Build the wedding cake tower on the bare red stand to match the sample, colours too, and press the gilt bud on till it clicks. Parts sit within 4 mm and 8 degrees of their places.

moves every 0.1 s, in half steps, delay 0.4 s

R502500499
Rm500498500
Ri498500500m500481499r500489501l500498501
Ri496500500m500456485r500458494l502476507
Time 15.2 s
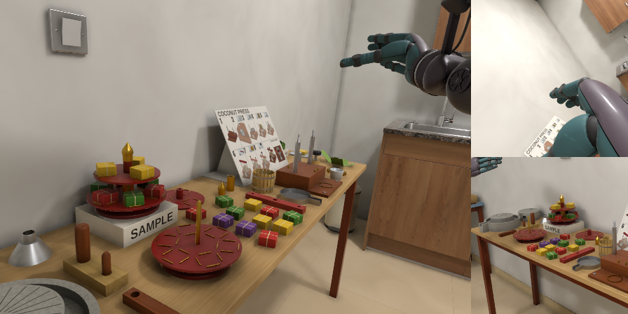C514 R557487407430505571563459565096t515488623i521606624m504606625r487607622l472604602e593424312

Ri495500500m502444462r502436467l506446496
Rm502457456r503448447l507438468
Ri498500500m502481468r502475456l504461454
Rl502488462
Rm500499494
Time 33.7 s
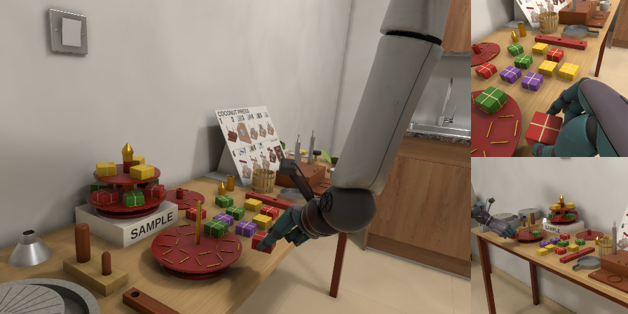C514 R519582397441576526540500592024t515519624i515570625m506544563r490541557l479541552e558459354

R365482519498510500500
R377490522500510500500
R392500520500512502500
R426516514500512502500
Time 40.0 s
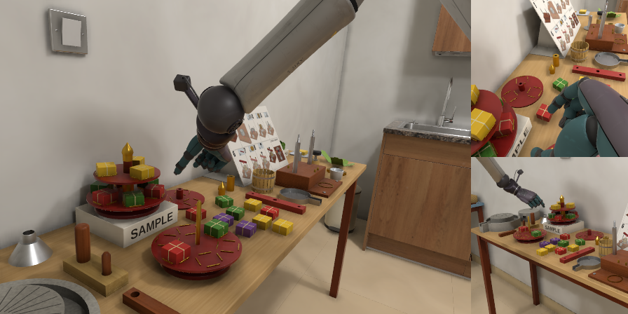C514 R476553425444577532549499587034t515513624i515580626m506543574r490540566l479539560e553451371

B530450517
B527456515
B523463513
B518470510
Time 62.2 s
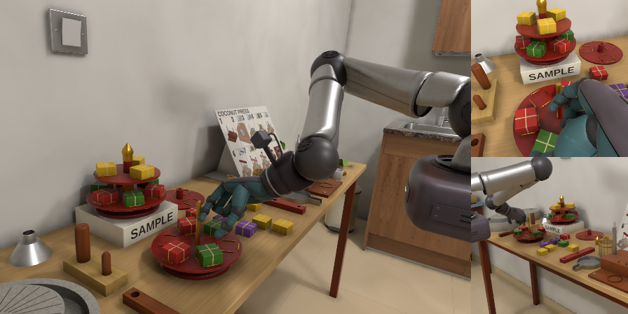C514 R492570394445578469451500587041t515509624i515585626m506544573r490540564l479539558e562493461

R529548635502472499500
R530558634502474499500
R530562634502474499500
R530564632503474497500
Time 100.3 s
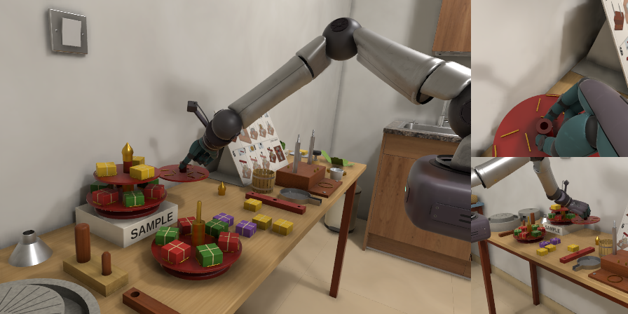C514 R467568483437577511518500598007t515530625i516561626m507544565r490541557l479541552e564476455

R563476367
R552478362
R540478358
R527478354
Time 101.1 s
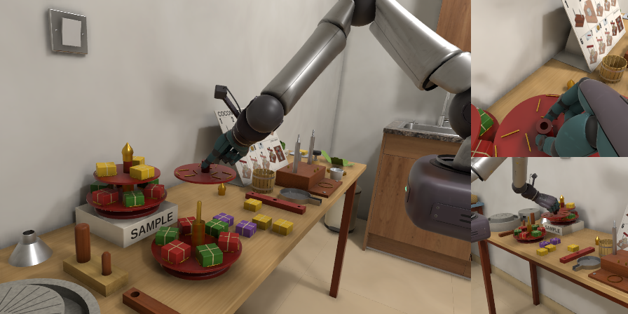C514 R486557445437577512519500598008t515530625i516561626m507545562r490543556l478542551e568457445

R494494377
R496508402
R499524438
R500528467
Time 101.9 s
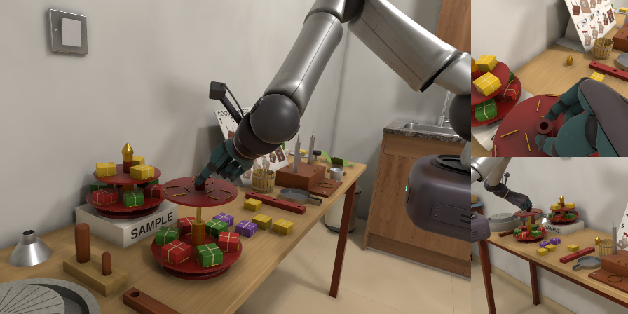C514 R485556408437577513520500598008t515530625i516561626m507545562r490543556l478542551e550460428

hold
R502502500500502500500
R504506501
R504508501
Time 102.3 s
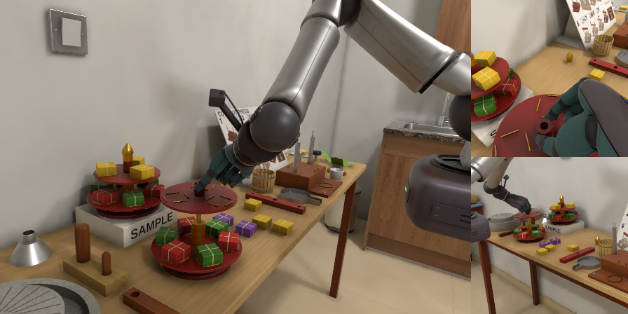C514 R485558407437577513520500598008t515530625i516561626m507545562r490543556l478542551e549461428

R504508501t502511497
R502510500
R502512500
R502518500
R504522501
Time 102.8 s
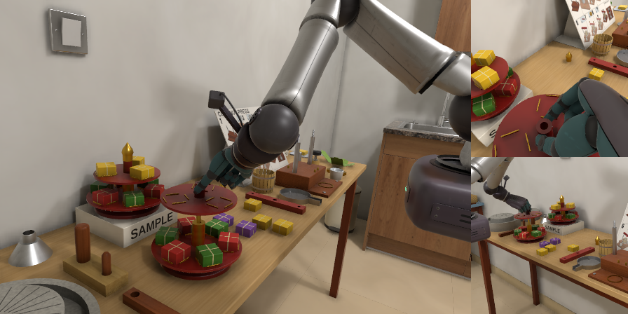C514 R485559407437577513521500598008t515530625i516561626m507545562r490543556l478542551e548462428

R504532501
R504540501
R502544500e477538502
R502542500
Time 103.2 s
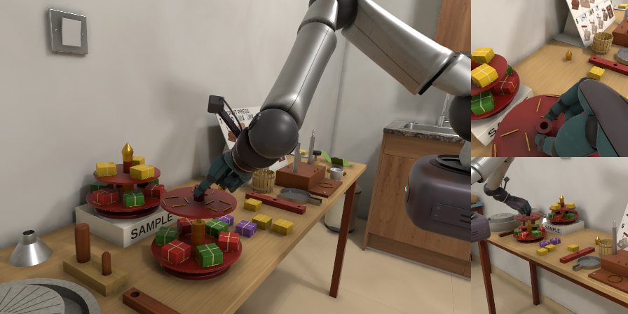C514 R485561407437577513521500598008t516530625i516561626m507545562r490543556l478542551e547464427

R504536501
R504528499
hold
R502508500
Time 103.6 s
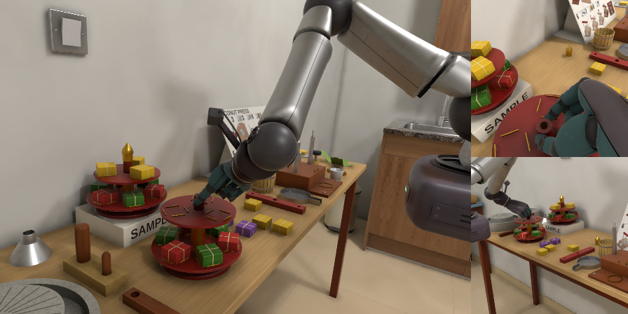C514 R485567407437577513521500598008t516530625i516561626m507545562r490543556l478542551e544469427

R502502500
hold
hold
Rt501505499i501495499
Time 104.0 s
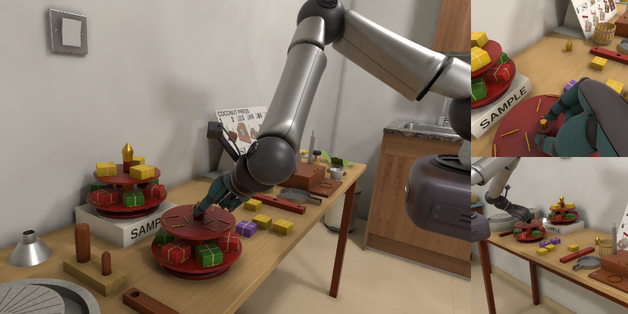C514 R485571407437577513521500598008t516531625i516561626m507545562r490543556l478542551e542472427

Rt499500500i500499500
R502496500t500498500i500502500
Rt500496500i500504500
R502494500t500490499i500511499m500500502r500499502l500499502
R502492500t500479499i500522499m500499507r500500504l501497503
R502482500t499483500m500498508r500499504l500498505
R502466500i499512500m500498508r500497504
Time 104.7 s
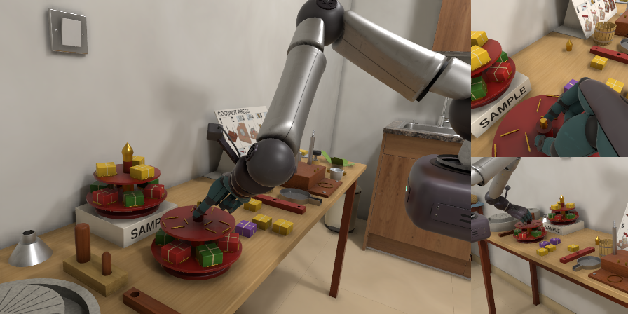C514 R485572407437577513521500598010t516529625i516563626m507545562r490543556l478542551e542472427

R502442500500504500500m499500505r500497504l500500503
R507426506500508500500m499500504r500499504
R521430532500514500500i500499500r500500504l501500502
R539450566500518500500m500500501r500500502
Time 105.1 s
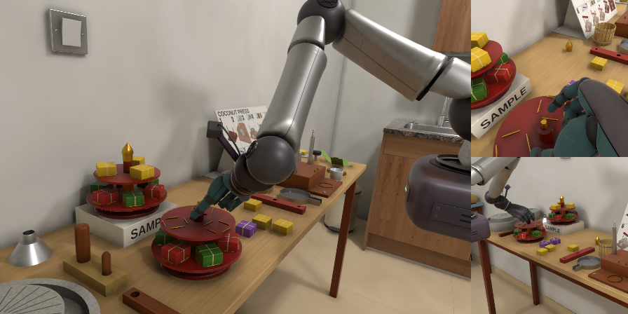C514 R485570407437577513521500598038t515511624i515583625m507543569r490542560l478539555e542471427

R552482594500518500500r500500502l501500502e552472546
R561512608500516500500e548488556
R564534613500514500500l500500501e541504558
R564548613500514500500e537512557
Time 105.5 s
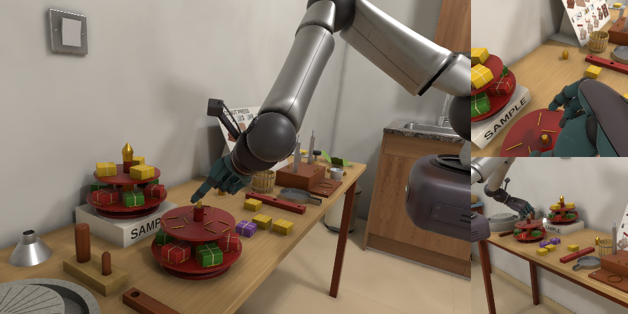C514 R487560411438577517526500596040t515509625i515584625m506543574r490540565l479539558e549463429

R564554613500514500500
R564558613500514500500
R564558613500514500500
R565558611500514502500
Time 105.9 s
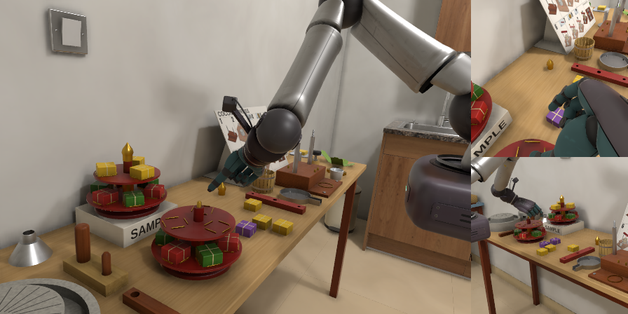C514 R496563428440577522534500594040t515509625i515584625m506543574r490540566l479539559e556462437

R565556611500514500500e536530554
R565558611500514500500
R563556611500514500500
R561556608500512500500
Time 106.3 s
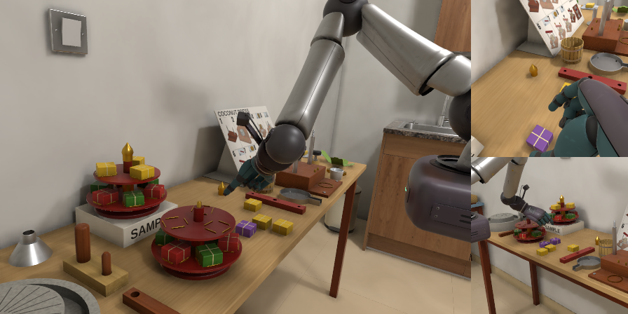C514 R506572445441577526541500591040t515509625i515584625m506543574r490540566l479539559e561465445

R555550599502512500500
R550546587502510500500
R542536571500510500500
R533528556
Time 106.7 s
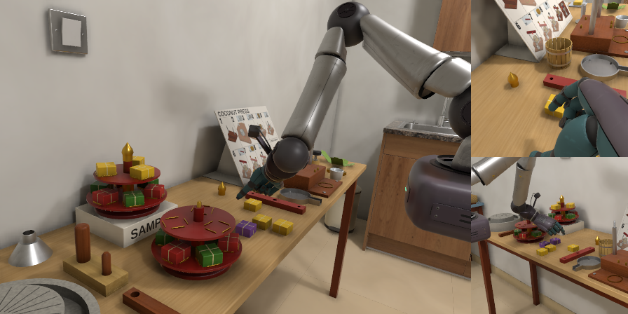C514 R515581463443577530547500588040t515509625i515584625m506543574r490540566l479539559e567469453

R522518536
hold
hold
R504500501
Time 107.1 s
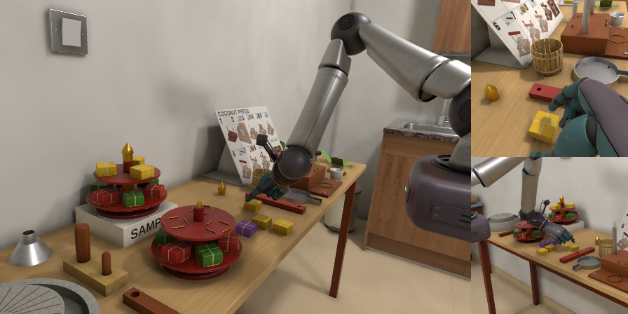C514 R521587474445576533552500586040t515509625i515584625m506543574r490540566l479539559e570473457

hold
hold
hold
R498506501
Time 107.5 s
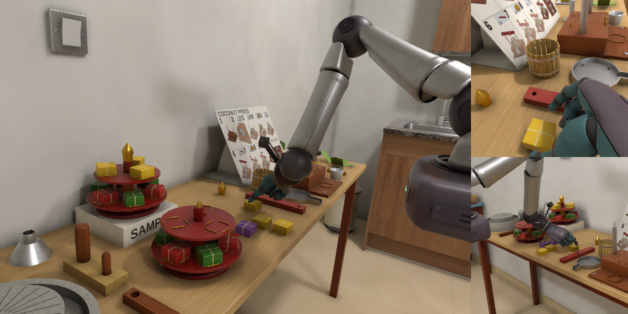C514 R523589478445577534553500585040t515509625i515584625m506543574r490540566l479539559e571474459

R495514503502502500500
R491526504
R490532506
R490532506500500500500e489536510
R492528506
R495518503
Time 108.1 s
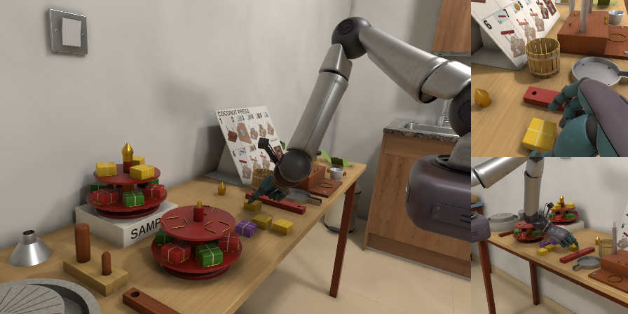C514 R522591478445576534553500585040t515509625i515584625m506543574r490540566l479539559e570476460

R498510501
hold
hold
hold
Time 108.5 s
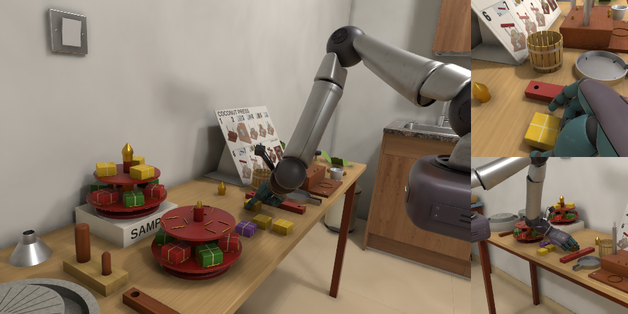C514 R521595479445576534553500585040t515509625i515584625m506543574r490540566l479539559e569480460

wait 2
Rt500503500i500495500
hold
Rt500503500i500495500
Rt500503500i500495500
Rt500503500i500495500
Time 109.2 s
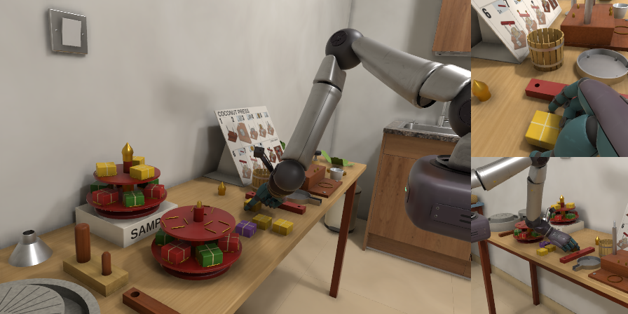C514 R521596479445576534553500585040t515509625i515584625m506543574r490540566l479539559e568481461

Rt500503500i500495500
Rt500504500i500494500
Rt500504500i500495500
Rt500505500i500494500
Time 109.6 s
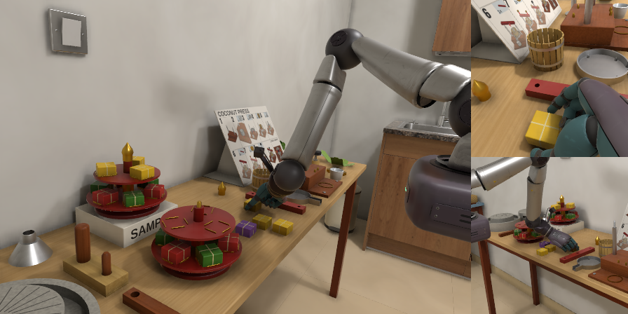C514 R521596479445576534553500585032t515513625i515577625m506543574r490540566l479539559e568481461

Rt500505500i500494500
Rt500503499i500497499
Rt501507499i501493498m500500499r500500498l500500499
Rt501511498i502489497m500500497r500500497l501500497
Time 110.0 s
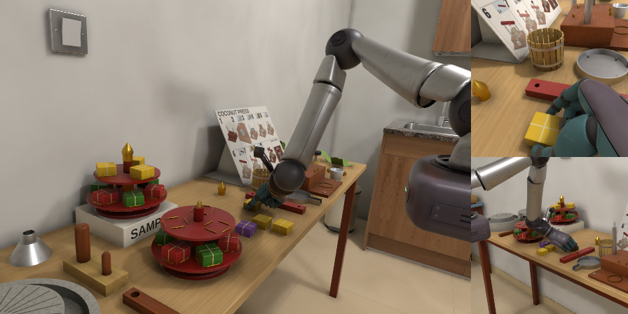C514 R521596479445576534553500585025t515517625i515571626m506543574r490540566l479539559e568481461

Rt501512498i502489497
R502488499t501512498i501488498m500500497r500500497l501501497
R502472499m500500497r500500497l501501497
R497454487m500500497
R490440466m500500497r500500497l500500498
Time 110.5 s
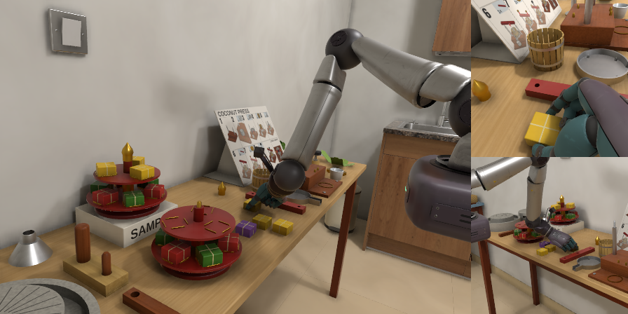C514 R521596479445576534553500585024t515518624i516570625m506543571r490540564l479539557e568481461

R482434440500502500500
R473432411m500500497r500501497l500500498
R467434393e466466456
R463438379m500500497r500501498l500501498e458474452
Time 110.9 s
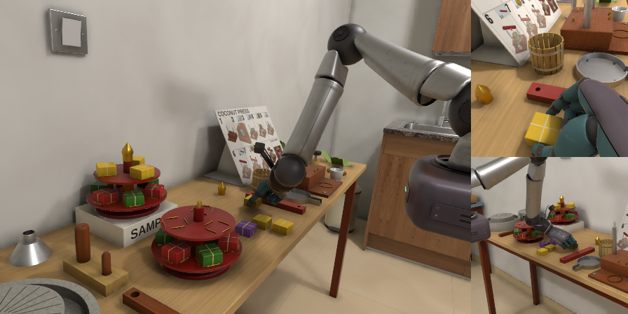C514 R520592478445576534553500585023t515518624i515569626m506543568r490540561l479540554e569478460

R462442373500502500500e453480451
R461442370e450482446
R461444368m500501499r499501499l500501499
R461446368
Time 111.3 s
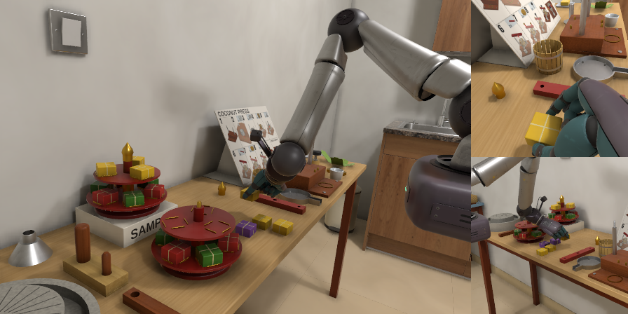C514 R515581463446577535554500584023t515518624i515569626m506543565r490541558l479540552e565470453

R463446369500502500500
R463444369m500501499r500502499
R461444368e451498434
R461446368
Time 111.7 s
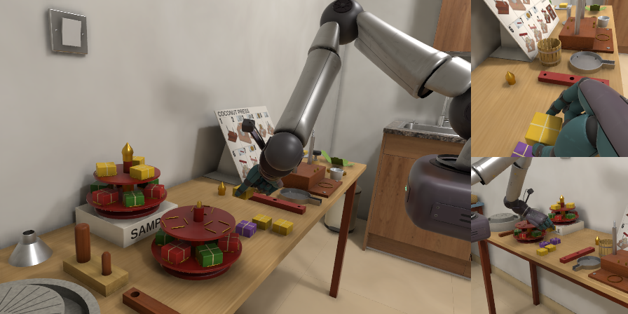C514 R510573446446576535555500584023t515518624i515569626m506544563r490542557l478541551e559468447

R461452368500502500500
R461458368
R466478382
R473506404e452518420
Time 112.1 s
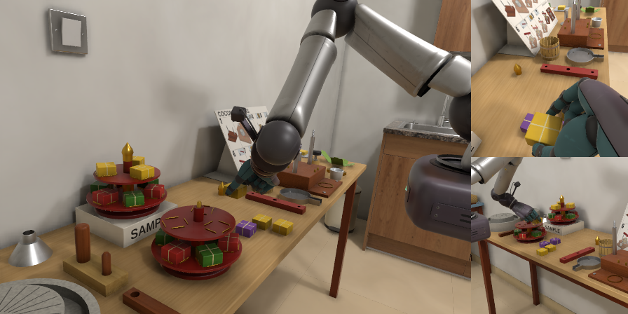C514 R503564423446576536555500583024t515518624i515569626m506545562r490543556l478542551e550466434

R484532434500502502500e458522431
R491546463
R498542483
R501528496
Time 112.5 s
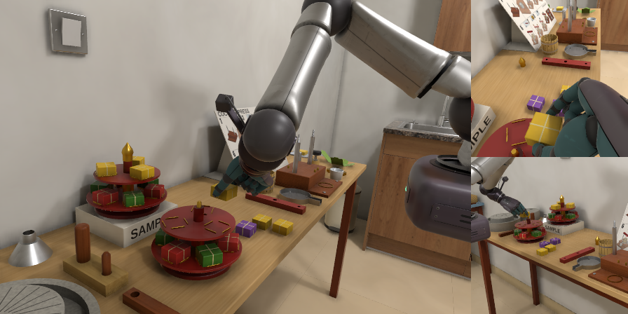C514 R497560404447577536556499583024t515518624i515569626m506545562r490543556l478542550e542468422

hold
hold
hold
hold
